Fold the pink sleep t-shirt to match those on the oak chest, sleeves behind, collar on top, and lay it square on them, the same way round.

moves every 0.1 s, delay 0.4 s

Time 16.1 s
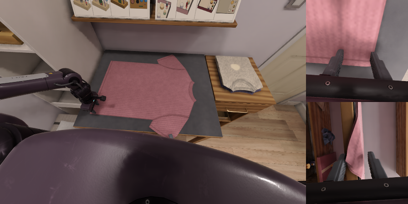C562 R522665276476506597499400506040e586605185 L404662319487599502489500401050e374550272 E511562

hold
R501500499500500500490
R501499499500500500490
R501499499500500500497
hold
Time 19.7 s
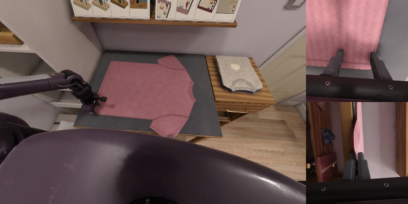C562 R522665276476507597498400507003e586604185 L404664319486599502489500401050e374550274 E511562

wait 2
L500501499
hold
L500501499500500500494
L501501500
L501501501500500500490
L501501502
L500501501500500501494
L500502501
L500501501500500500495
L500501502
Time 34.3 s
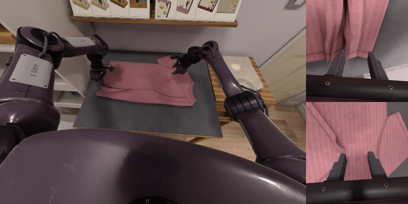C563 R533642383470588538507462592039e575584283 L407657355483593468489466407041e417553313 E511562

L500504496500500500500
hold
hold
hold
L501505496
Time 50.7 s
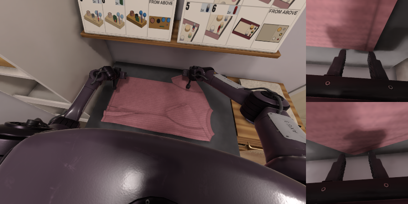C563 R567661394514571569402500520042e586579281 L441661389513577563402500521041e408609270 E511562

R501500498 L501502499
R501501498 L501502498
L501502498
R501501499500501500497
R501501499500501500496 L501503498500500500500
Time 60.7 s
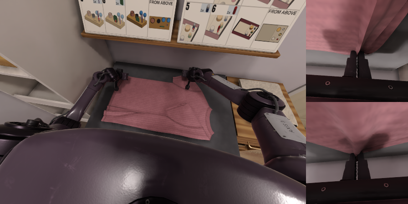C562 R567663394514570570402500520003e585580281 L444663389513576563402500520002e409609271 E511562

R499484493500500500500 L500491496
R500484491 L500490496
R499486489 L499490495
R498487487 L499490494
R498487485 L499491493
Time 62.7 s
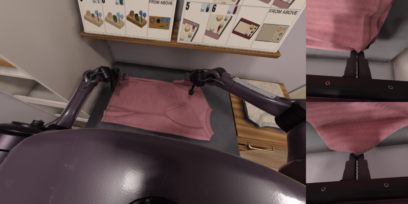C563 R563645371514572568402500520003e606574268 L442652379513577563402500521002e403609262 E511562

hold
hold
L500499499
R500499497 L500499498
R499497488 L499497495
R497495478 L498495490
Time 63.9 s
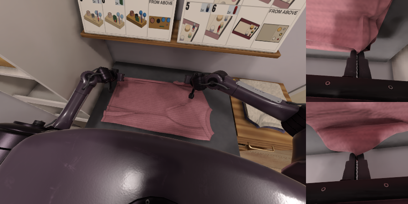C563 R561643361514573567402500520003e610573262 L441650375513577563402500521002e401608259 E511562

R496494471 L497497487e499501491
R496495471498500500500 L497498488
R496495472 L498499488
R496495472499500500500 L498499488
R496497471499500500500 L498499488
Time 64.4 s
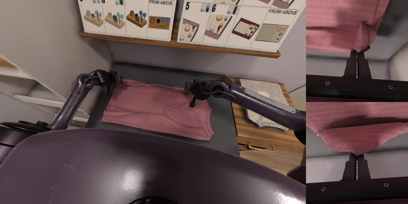C563 R559640346514574566402500521003e615573256 L440648369513577563402500521002e398608253 E511562

R495498471498500500500 L498499487
R496500471e503499494 L498500487
R496502471499500500500 L497501487
R496503472499500501500 L498501488
R496505472498500501500 L498502488
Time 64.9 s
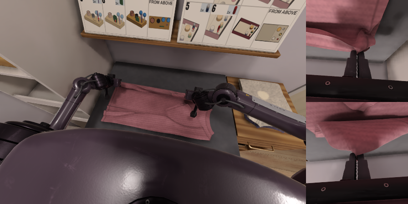C562 R556638330514575565402500521003e618573250 L438648363513577563402500521002e396606248 E511562

R496506474498500500500 L498502488
R497507476498500500500 L498503489e500500490
R496509476 L498503490
R496510477499500500500 L498503490
R497510478498500500500 L498504490
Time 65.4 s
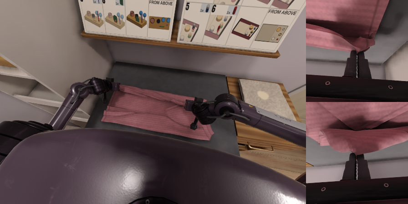C562 R554640317513577563402500520003e620573246 L437649357513577563402500521002e394605243 E511562

R497511479498500501500 L499504491
R497513480498500501500 L499505492
R497512481 L498505492
R497512482498500500500 L498506492
R499512484498500500500 L499506493
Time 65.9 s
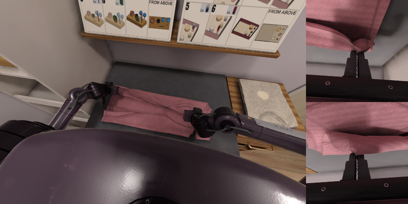C562 R552645303513579560402500521003e622571242 L436651351513577563402500521002e393603236 E511562

R499513485498500501500 L499507494
R500511489498500501500 L499507495
R500511490497500500500 L499507495
R499510492498500500500 L500507496
R500508494 L500506497
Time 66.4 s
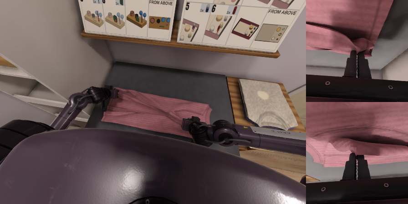C562 R550652294512581557402500521003e621564250 L435655348513577563402500521002e392602233 E511562

R500506496499500500500 L500505498
R500505497498500500500 L500503499
L500502498
R501501498
L500500499
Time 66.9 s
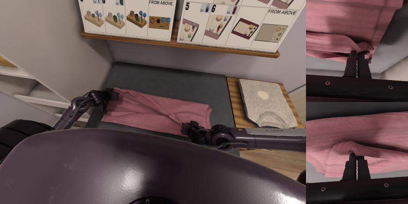C562 R550657291512583555402500521003e620565253 L435659346513577563402500521002e392602231 E511562

hold
hold
hold
hold
hold
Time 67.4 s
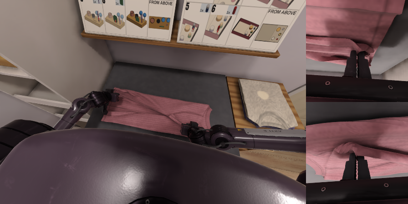C562 R550659290512584553402500521003e620566252 L435660346513577563402500521002e392602231 E511562

R501500499
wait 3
R500497499 L500498499
R499493499 L500496499
R499489499 L499493499e502502499
R499486500 L498492499
R499484501500500501500 L498491499
R499483502e499519481 L499491499
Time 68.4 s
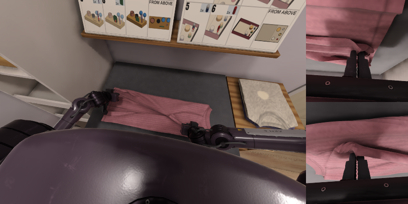C562 R550658290512584553402500521003e620567249 L435659346513577563402500521002e392602231 E511562

R500483503e494525486 L499491499
R500484504e491531488 L499493500
R500486504500499499500e485537488 L499494500
R501487504e477545484 L500493500
R497487505502499500500e469550474 L500493500
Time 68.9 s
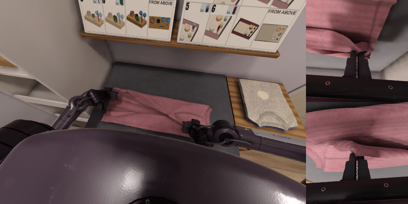C562 R549649292510584553402499521003e621576239 L434655346513577563402500521002e392601231 E511562

R494489507e463551460 L500495500
R503493504501501499500e459544449 L500497500
R508494501e459533454 L501497501
R505492502e460525467 L501496501
R504493503500501499500e460521474 L500496501
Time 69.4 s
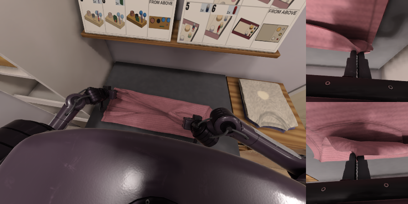C562 R547642294509584554402498518003e607600225 L434652346513577563402500521002e392601231 E511562

R503493504e462516480 L500497501
R501493503e465513485 L500497501
R501490505e454515486 L501495501
R503483511e434516487 L501492503
R504478515e428512495 L501490505
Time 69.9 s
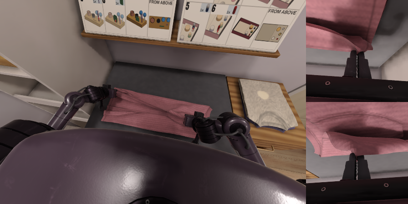C562 R550639296511584553402499520003e586614207 L434650347513577563402500521002e392602233 E511562

R505476518e439507508 L502490507
R506475521e450505521 L502490508
R506476524 L503490509
R506479524e477503534 L503491509
R506482524e497503530 L503492509
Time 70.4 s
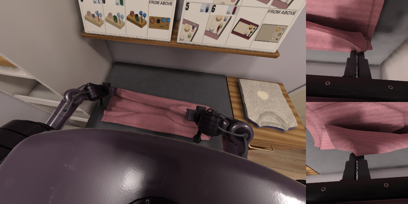C562 R551631302511584553402499521003e552621203 L435647350513577563402500521002e392602237 E511562

R506484524e508503528 L504492509
R507487524e508502529 L504493510
R507489524e509501529 L503495510
R506492525e514501526 L502496510
R506496524 L503497510
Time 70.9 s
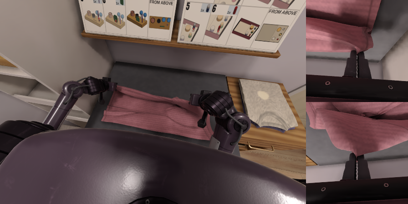C562 R554621314511584553402500521003e540622216 L436643354513577563402500521002e393603242 E511562

R506498522 L503499510
R506499520 L503499510
R504499517 L503499509
R503499513 L502499507
R503499509 L502499504
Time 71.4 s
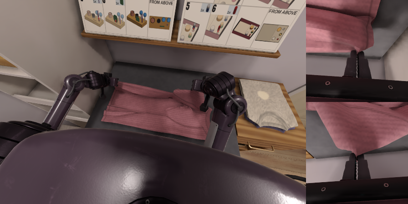C562 R557616329511584553402500520003e546622233 L437641361513577563402500521002e395605250 E511562

R503499506 L502499502
L501499501
hold
hold
hold
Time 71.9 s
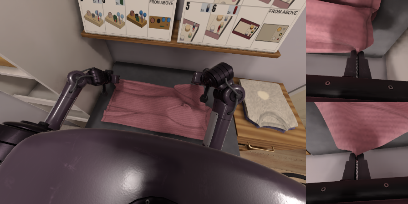C563 R559616337511584553402500521003e548621239 L438641365513577563402500521002e396605254 E511562

hold
hold
hold
hold
hold
hold
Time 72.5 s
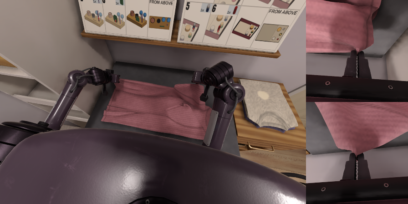C562 R559616338511584553402500520003e548621239 L438641366513577563402500521002e396605254 E511562

hold
R501497500501500499500 L501498499
R501495501503500499500 L501497500
R502492502505500499500 L501495502
R502491504507500499500 L501495503
R502490506509500498500 L502496504
R502490507510500498500 L502497505
R503492508510500499500 L502497506
R503495509509500499500 L503498507
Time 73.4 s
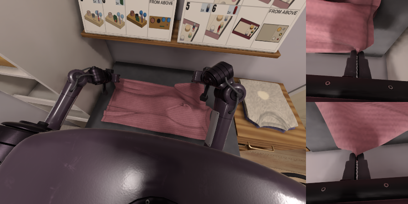C562 R559614339512581558402500521003e553621238 L438640367513577563402500521002e396605256 E511562

R503498511509500498500 L503501508
R504500514509499498500 L502503510
R504501515508499499500 L503505510
R504501513508500499500 L503505509e507503507
R503503510506500499500 L502506507
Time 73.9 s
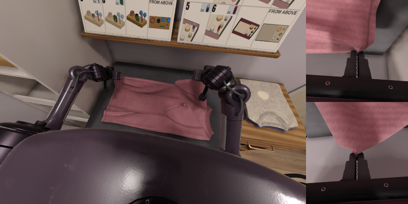C562 R560610344515569571402500521003e579617236 L439639371513577563402500521002e397605260 E511562

R503505507504500499500 L501506505
R502509505 L501507504
R502512503 L501508503
R501513502 L501508503
R501512501 L500508501
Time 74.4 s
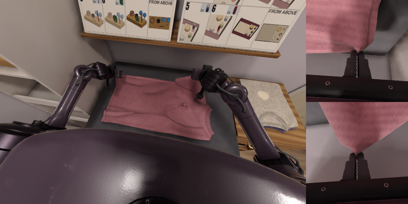C563 R562612352517559579402500521003e602602237 L440643376513577563402500521002e399606263 E511562

R501510500 L500506500
R501507499 L500504499
hold
R500500499
hold
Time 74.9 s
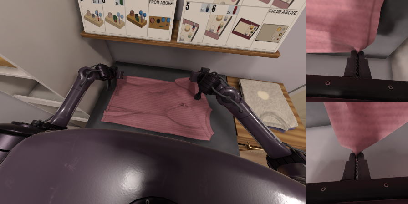C563 R562618354517558580402500521003e606598238 L441647378513577563402500521002e400606263 E511562

hold
hold
hold
hold
R500499499
hold
R500499499
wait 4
R500499497 L500498498
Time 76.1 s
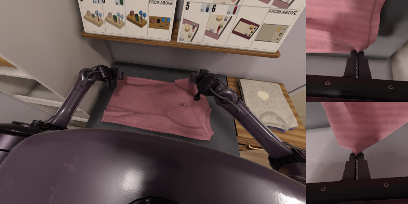C563 R562620354517558580402500521003e607597238 L441649378513577563402500521002e400606263 E511562

R500498494 L500497497
R499497490 L499497495
R499495488 L499496494
R499495485 L499495493
R498497483 L498495492
R498498482 L498495490
R497499481 L498495490e499501493
R496500479e507493490 L498495490e500502493
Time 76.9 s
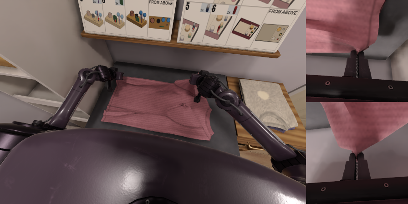C563 R562618350517557580402500521003e609596235 L440647376513577563402500521002e399606261 E511562

R496501479 L499496489
R496501480 L498497489
R496501480 L498498489
R495505479 L498499490
R496508480 L498500490
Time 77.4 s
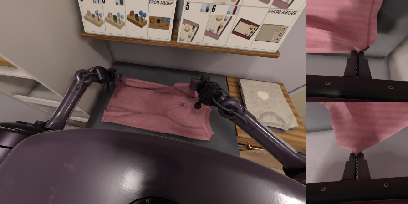C563 R560618341517558580402500521003e612593231 L439645372514577563402500521002e398606258 E511562

R496510480 L499501490
R496511480 L498501490
R496513480500500500500e502488519 L498501490
R496516480e497496521 L498502490
R497518480 L498503490
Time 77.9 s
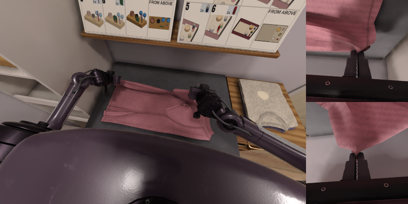C562 R558620330517558580402500521003e619582231 L438645367513577563402500521002e395605254 E511562

R498518482 L498504491
R498519483498501500500 L499505491
R497519484496501500500 L499505491
R497519485496500501500 L498505491
R497519485496500501500 L498505492
